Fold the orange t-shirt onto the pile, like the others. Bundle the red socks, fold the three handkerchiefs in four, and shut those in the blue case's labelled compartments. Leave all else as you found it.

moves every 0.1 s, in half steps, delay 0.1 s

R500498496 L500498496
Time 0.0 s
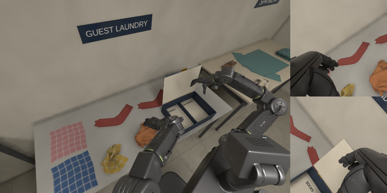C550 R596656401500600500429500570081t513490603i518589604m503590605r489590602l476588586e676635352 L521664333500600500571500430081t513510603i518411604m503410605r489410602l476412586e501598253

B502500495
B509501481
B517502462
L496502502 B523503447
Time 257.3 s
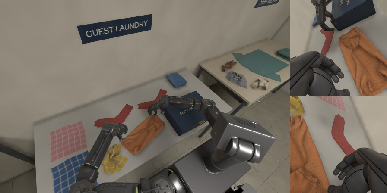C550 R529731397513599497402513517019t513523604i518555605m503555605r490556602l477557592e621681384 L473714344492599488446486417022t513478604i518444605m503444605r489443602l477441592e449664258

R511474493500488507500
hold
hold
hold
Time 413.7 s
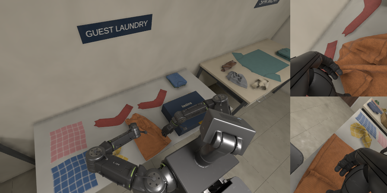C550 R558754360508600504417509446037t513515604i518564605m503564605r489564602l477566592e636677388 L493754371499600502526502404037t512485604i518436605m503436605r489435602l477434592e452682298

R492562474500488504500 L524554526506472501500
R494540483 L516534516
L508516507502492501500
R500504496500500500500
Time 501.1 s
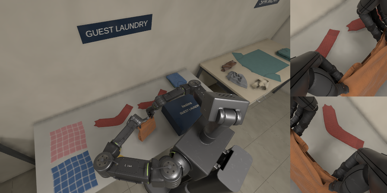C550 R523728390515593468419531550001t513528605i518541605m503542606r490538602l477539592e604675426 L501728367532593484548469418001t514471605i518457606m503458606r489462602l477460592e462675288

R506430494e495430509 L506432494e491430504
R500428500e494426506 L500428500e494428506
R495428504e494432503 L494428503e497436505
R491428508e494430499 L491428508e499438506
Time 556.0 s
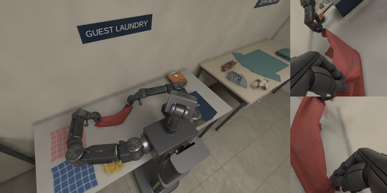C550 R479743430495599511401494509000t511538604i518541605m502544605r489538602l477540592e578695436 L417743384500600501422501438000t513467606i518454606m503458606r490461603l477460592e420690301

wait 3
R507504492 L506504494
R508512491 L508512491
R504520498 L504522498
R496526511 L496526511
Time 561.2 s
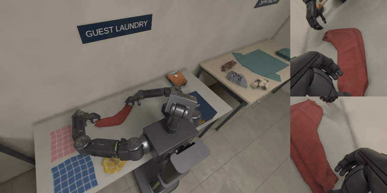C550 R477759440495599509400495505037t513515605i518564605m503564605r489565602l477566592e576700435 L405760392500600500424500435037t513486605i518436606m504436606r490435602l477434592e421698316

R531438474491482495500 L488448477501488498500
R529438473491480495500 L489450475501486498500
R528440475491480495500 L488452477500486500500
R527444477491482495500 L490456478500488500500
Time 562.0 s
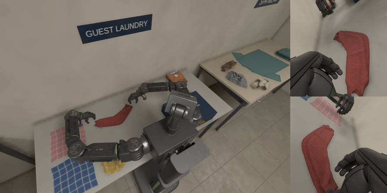C550 R485741433499600501401499486037t513515605i518564605m503564605r489565602l477566592e583692437 L401746385500600500433500425039t513486604i518435606m504435605r490435602l477433592e420692306

hold
hold
L505510503500506500500e500496512
L507520508503512499500e498506527
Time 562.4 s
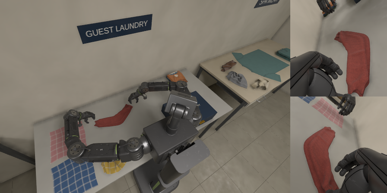C550 R486740432500600500401500484037t513515605i518564605m503564605r489565602l477566592e583692437 L400745385500600500434500425039t513486604i518435606m504435605r490435602l477433592e420692306

L508536518507522500500e500514539
L509548524510528499500e503528550
L510556527510532499500
L509556528510532499500
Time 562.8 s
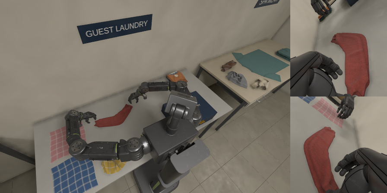C550 R486739432500600500401500484037t513515605i518564605m503564605r489565602l477566592e583692437 L401751388501600504424504435039t513486604i518435606m504435605r490435602l477433592e420696313

L509556528510534499500
L509554528510532499500
L510548522510528499500e519528571
L509536517507522500500e519514559
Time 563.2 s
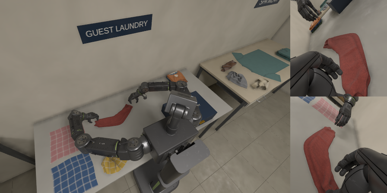C550 R486740432500600500401500484037t513515605i518564605m503564605r489565602l477566592e583692437 L403762394505599510413509451039t513486604i518435606m504435605r490435602l477433592e423702326

L507520508
hold
hold
hold
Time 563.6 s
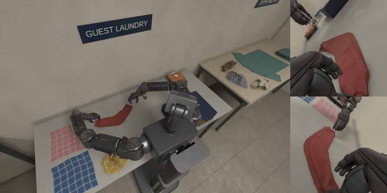C550 R486740432500600500401500484037t513515605i518564605m503564605r489565602l477566592e583692437 L403766396506599512410510458039t513486604i518435606m504435605r490435602l477433592e424702330

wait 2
L503504499
L503510499
L503518499
L503524499
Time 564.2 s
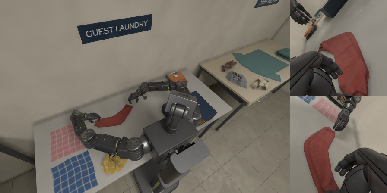C550 R486740432500600500401500484037t513515605i518564605m503564605r489565602l477566592e583692437 L403766396506599512410510458039t513486604i518435606m504435605r490435602l477433592e425703330

L503530499e512512528
L501530498e512510530
L501524498502500501500e510506531
L501518498e509506524
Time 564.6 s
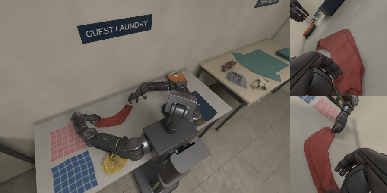C550 R486740432500600500401500484037t513515605i518564605m503564605r489565602l477566592e583692437 L403772396506599512410510458039t513486604i518435606m504435605r490435602l477433592e427705335

hold
L503502499500500500500
L504502498
hold
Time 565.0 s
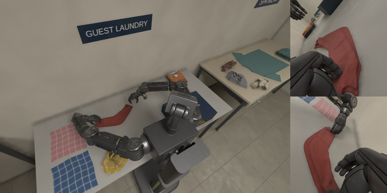C550 R486739432500600500401500484037t513515605i518564605m503564605r489565602l477566592e583692437 L403774396506599512410510458038t513486604i518435606m504435605r490435602l477433592e427705336

L504502498
Lt499498501i500503500m500503500r500503500l500503500
L505502499t500496501i500506500m500505500r500505500l500505500
L509502501t500496500m500505500
L511504502t500495500i500506500m500505500r500505500l500505500
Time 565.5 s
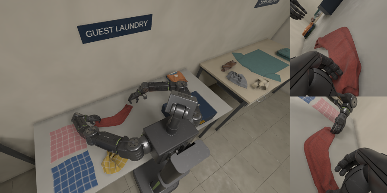C550 R486739432500600500401500484037t513515605i518564605m503564605r489565602l477566592e583692437 L403774396505599512410510458035t513486605i518439606m504438605r490438602l477437592e427705336

L512504503t500494500i500506500m500505500r500505500l500505500
L511502502i500506500m500505500r500505500l500505500
L512504503t500494500i500507500m500505500r500505500l500505500
L511504502t500493500i500507500m500505500r500505500l500505500
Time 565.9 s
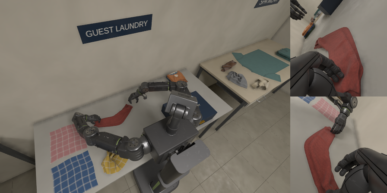C550 R486739432500600500401500484037t513515605i518564605m503564605r489565602l477566592e583692437 L404774396505599512410510458026t512483605i518445606m504444605r490444602l477442592e427705335

L513504501t500492500i500507500m500505500r500505500l500505500
L513504501t501492499i500507499m500505500r500505500l500505500
L512504500t501492499i500508499m500505500r500505500l500505500
L511504502t501492499i500507499m500505500r500505500l500505500
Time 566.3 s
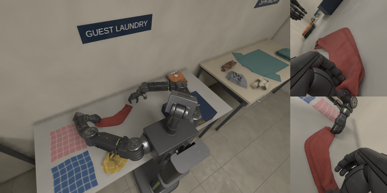C550 R486740432500600500401500484037t513515605i518564605m503564605r489565602l477566592e583692437 L405774397506599512410510458012t512476605i518453606m504450605r490450602l476448592e426705334

L509502501m500505500r500505500l501506500
L509502501t500495500i500506499m500505500r500505500l501506500
L509502501t500495500m500505500r500505500l501506500
Lt500493500i500504499m500505500r500505500l500506500
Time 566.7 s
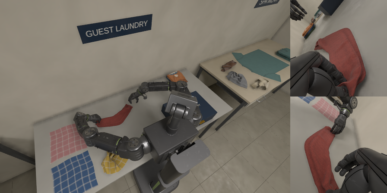C550 R486739432500600500401500484037t513515605i518564605m503564605r489565602l477566592e583692437 L406774398506599512410511458003t512473605i518458605m504456606r490456602l477455592e426704334

Lt500497499m500506500r500505500
Lt502478492i498510496m500505497r500504500
L504504498t505462480i497519490m501511494
Lt508452467i496526484m501513491
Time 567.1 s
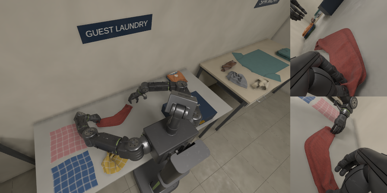C550 R486739432500600500401500484037t513515605i518564605m503564605r489565602l477566592e583692437 L407774398506599512410510458000t512472605i518460605m503460606r490461602l477460592e426704334

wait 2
Lm501513492
hold
L504500498499502502500t508454468
L507492500496504507500
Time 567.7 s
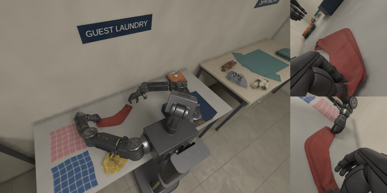C550 R486739432500600500401500484037t513515605i518564605m503564605r489565602l477566592e583692437 L407774398506599512410511458000t512469605i518460605m504460605r490462602l477460592e426704334

L512480500494506515500
L518466501490508522500
L524454502488510528500
L530452504487512530500i495527483e485444489
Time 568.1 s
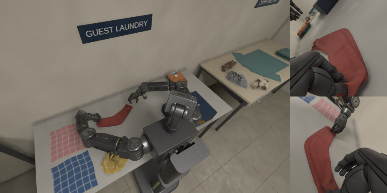C550 R486740432500600500401500484037t513515605i518564605m503564605r489565602l477566592e583692437 L408771398497600508408500462000t512468605i518459605m503460605r490462602l477460592e423698329

L537456508486512531500e490448497
L543464509487512530500e496452500
L549470512489512531500
L551476511489512531500
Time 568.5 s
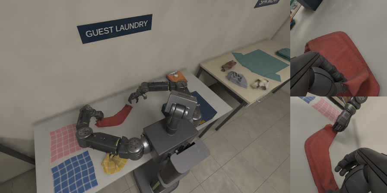C550 R486739432500600500401500484037t513515605i518564605m503564605r489565602l477566592e583692437 L414764399478598501407480469000t513468605i519458605m503460605r490462602l477460592e422689328

L554482511489512531500
L555488509490512529500
L557494510490512529500
L556502512492512530500
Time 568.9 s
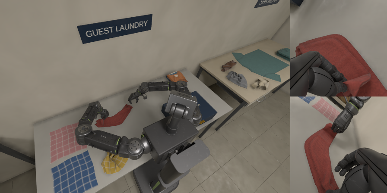C550 R486740432500600500401500484037t513515605i518564605m503564605r489565602l477566592e583692437 L422761401460592498411461478000t512467605i519458605m503460605r490462602l477460592e422685331

L556512512491512532500
L552520510493512533500
L549526507492512534500e522488557
L543532506493512535500
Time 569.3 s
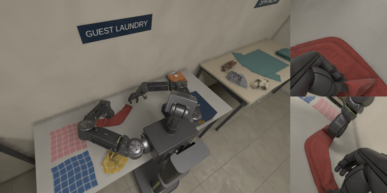C550 R486740432500600500401500484037t513515605i518564605m503564605r489565602l477566592e583692437 L431763403443582497419443486000t513467604i519458606m503460605r490462602l477460592e425683339

L536534505494512534500
L528530504497510529500
L520522502498508520500
hold
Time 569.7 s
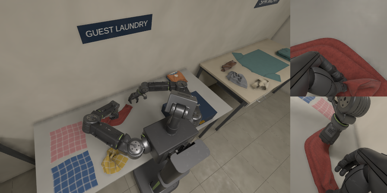C550 R486740432500600500401500484037t513515605i518564605m503564605r489565602l477566592e583692437 L436768404428569499431428494000t513467604i519458606m503460605r490462602l477460592e429683347

hold
hold
hold
hold
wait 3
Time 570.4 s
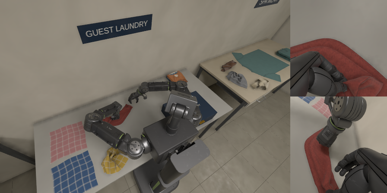C550 R486740432500600500401500484037t513515605i518564605m503564605r489565602l477566592e583692437 L437769404426567499433426495000t513467604i519458606m503460606r490462602l477460592e429683348

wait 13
Lm502514491
hold
hold
hold
L501502498t507458470i495527484m502513492
L502504497499500502500t505470482i497517491m501505496r499494501l499496500
L505504499t501495496i499498498m501490499r499488501l498487501
L510500499t500512500i500485500m501485500r499481500l499478501
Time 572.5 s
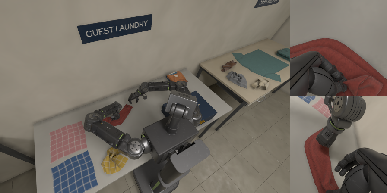C550 R486740432500600500401500484037t513515605i518564605m503564605r489565602l477566592e583692437 L437770404426567499433426495000t512466604i518456606m502457605r489457603l476456592e430683348

L515496502t500516501i499482500m501485500r500487500l500483500
L520494502t501518501i499484499m501486500r501492499l502491499
Lt500509500i499494499m500494500r501495499l502497499
Lt500502500
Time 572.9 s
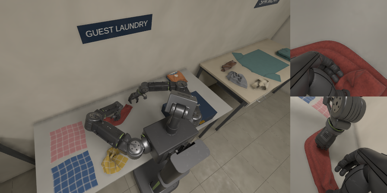C550 R486740432500600500401500484037t513515605i518564605m503564605r489565602l477566592e583692437 L439769405426567499433426495030t513482604i517439605m504441605r489443602l477440592e430683350

Li500502501
Lt500498501
hold
Lt500499500
L504494500t500504500i500496500m500495501r500495500l500495500
L515482502t500506500i500494500m500494501r500494500l500494500
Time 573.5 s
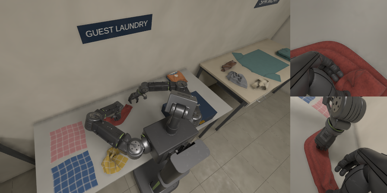C550 R486740432500600500401500484037t513515605i518564605m503564605r489565602l477566592e583692437 L440769405426567499433426495027t513480605i517441606m504441605r490441602l477439592e430683350

L521468503501498498500m500495500
L523456504501496494500
L515450502504494486500
L503448499504492477500
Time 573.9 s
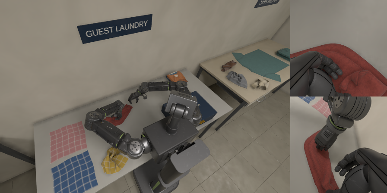C550 R486740432500600500401500484037t513515605i518564605m503564605r489565602l477566592e583692437 L442765405427568499432427494038t513486605i517435606m504436605r490435602l477433592e430681350

L490448497506488469500
L480452495508486466500e476490449
L472456493508486466500
L465464493508488466500
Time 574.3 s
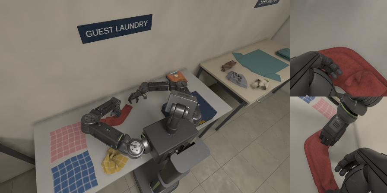C550 R486739432500600500401500484037t513515605i518564605m503564605r489565602l477566592e583692437 L442756405441581497420441486038t513486605i517435606m504435605r490435602l477433592e426678340

L458472492508488466500
L449486489510486467500
L441496486512486468500
L435504485512484468500
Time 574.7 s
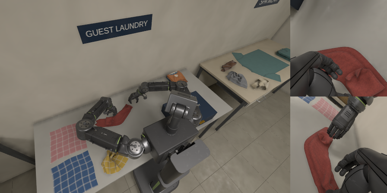C550 R486740432500600500401500484037t513515605i518564605m503564605r489565602l477566592e583692437 L434752404460591498411460477038t513486605i517435606m504435605r490435602l477433592e422681331

L430508485512486468500
L428510484512486468500
L430512485514486469500
L433516484514484469500
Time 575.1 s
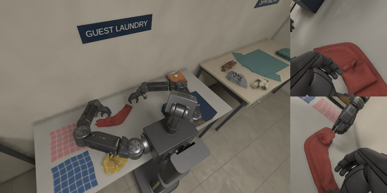C550 R486739432500600500401500484037t513515605i518564605m503564605r489565602l477566592e583692437 L424753402477597501408478468038t513486605i517435606m504435605r490435602l477433592e421685326

L437524484513486470500e503534502
L445532484510490478500e504528516
L457538487505494487500e508530523
L469542486e509528521
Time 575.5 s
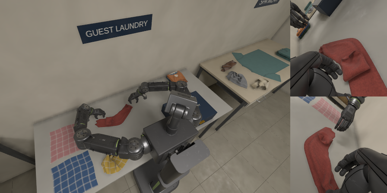C550 R486740432500600500401500484037t513515605i518564605m503564605r489565602l477566592e583692437 L412758399496600508409500459038t513486605i517435606m504435605r490435602l477433592e421692326

L481538489
L491524492
hold
hold
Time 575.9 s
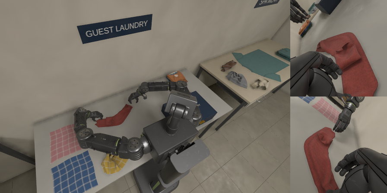C550 R486740432500600500401500484037t513515605i518564605m503564605r489565602l477566592e583692437 L408764398498600508409501458038t513486605i517435606m504435605r490435602l477433592e422696328

L503498499
hold
L503502499t500497500i500501500m500501500r500503500l500503500
L507510500497502501500t501490498i500505499m500502499
L510520499497504501500t500497500i500502500m500501500r500501500l500499500
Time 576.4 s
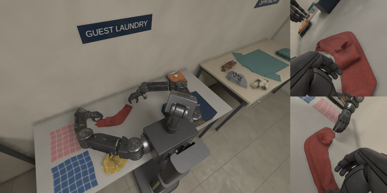C550 R486740432500600500401500484037t513515605i518564605m503564605r489565602l477566592e583692437 L408765398497600508409501459035t513483605i517436605m504436605r490437602l477435592e422696328

L511526497t500494499i500503499m500501500r500501500l500501500
L511530497t501487497i500507499m500504500
L508532498t500502500i500501500m500502500
L505530499
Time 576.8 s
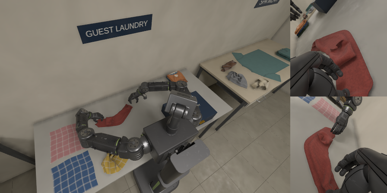C550 R486740432500600500401500484037t513515605i518564605m503564605r489565602l477566592e583692437 L409771398497600507408500460020t514473603i517442605m504439605r490438602l477436592e423699330

L504524498
L504516498
hold
L503502499
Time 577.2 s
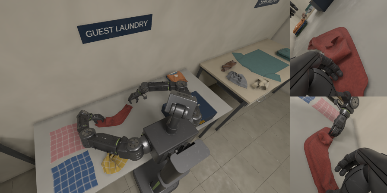C550 R486740432500600500401500484037t513515605i518564605m503564605r489565602l477566592e583692437 L409774398497600507408500460030t513482604i517439605m504439605r490438602l477436592e424701331

hold
hold
L504500500t500499500i500501500m500501500r500501500
L506500501t500496500i500504500m500504500r500504500l500504500
L508500502
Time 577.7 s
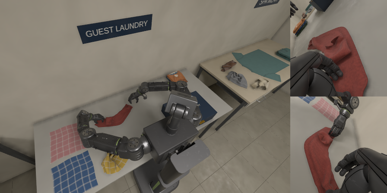C550 R486739432500600500401500484037t513515605i518564605m503564605r489565602l477566592e583692437 L410774398497600507408500460030t513482604i517440605m504439605r490438602l477436592e424701331

L511500502t500496500i500504500m500504500r500504500
L511500502t500496500i500504500m500504500r500504500l500504500
L509500501i500504500m500504500r500504500l500505500
L508500502t500496500i500503500m500504500r500504500l500505500
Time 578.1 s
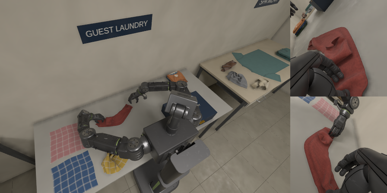C550 R486740432500600500401500484037t513515605i518564605m503564605r489565602l477566592e583692437 L411774398497600507408500460020t513478604i517446605m504445605r490443602l477441592e424701331

L508500502i500503500m500504500r500504500l500506500
L510500503t500496500i500503500m500504500r500504500l500506500
L511500502t500496500i500503500m500504500r500504500l500506500
L511500502t500496500i500503500m500504500r500504500l500506500
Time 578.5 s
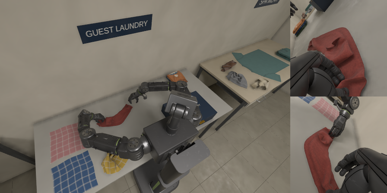C550 R486739432500600500401500484037t513515605i518564605m503564605r489565602l477566592e583692437 L412774399497600507408500460013t513475604i517449605m504449605r490447602l477447592e424701331

L509500501t500496500i500503501m500504500r500504500l500506500
Lt500496500m500504500r500504500l500506500
Lt500496500i500503501m500504500r500504500l500506499
Lt500495500i500504500m500504500r500504500l501506499
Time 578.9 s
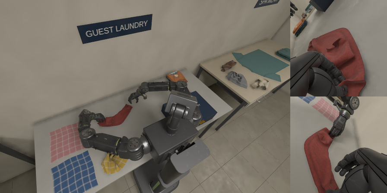C550 R486739432500600500401500484037t513515605i518564605m503564605r489565602l477566592e583692437 L413774399497600507408500460004t512471604i517454605m504453605r490452602l476455592e424701330

Lt500495500i501505500m500504500r500505500
Lt500493500i501506499m500505500r500505500
Lt500495499i500506498m500506499r500505500
Lt500494498i499503499m500503499r500504500
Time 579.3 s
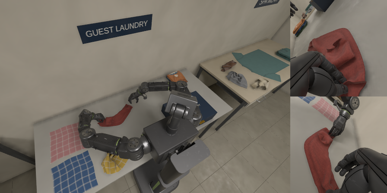C550 R486739432500600500401500484037t513515605i518564605m503564605r489565602l477566592e583692437 L413774399497600507408500460001t512470606i519456606m504456607r490458602l477460591e424700330

L501502498t502475490i498512495m500508496r500503500
Lt505459478i497520490m501512493
Lt508450465i497526484m502515491
Lm502515491
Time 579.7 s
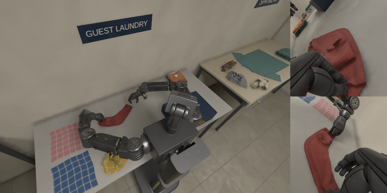C550 R486739432500600500401500484037t513515605i518564605m503564605r489565602l477566592e583692437 L413774399497600507408500460000t512470606i518458605m503457606r489461602l477461591e424701330

hold
hold
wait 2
L505494499497502505500
L509484501493506512500
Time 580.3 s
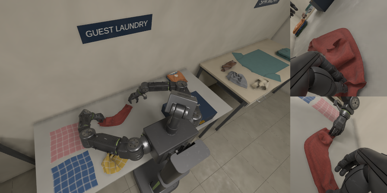C550 R486739432500600500401500484037t513515605i518564605m503564605r489565602l477566592e583692437 L413774399497600507408500460000t512468606i518457606m503457606r489461602l477461591e424700330

L515472502490508522500e493462500
L521462503488512528500e492452502
L532460505488514532500
L540462507487514534500
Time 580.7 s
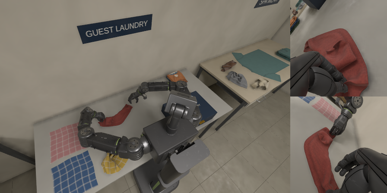C550 R486740432500600500401500484037t513515605i518564605m503564605r489565602l477566592e583692437 L415770400484599501407486465000t513468606i518457606m503457606r489461602l477461591e422693330

L546470508487514534500
L550476510487514534500
L554484511489514535500
L554492511491514536500
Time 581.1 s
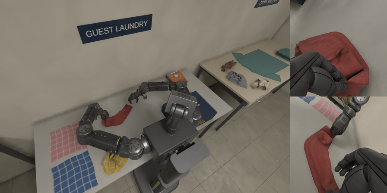C550 R486739432500600500401500484037t513515605i518564605m503564605r489565602l477566592e583692437 L422765401464593497410464475000t513468605i518457606m503457606r489462602l477461591e423686332

L553500508492514534500e514474543
L551508508492514534500e519474550
Re497496501 L546514508492514534500e521480556
L538520506493514535500t508453466
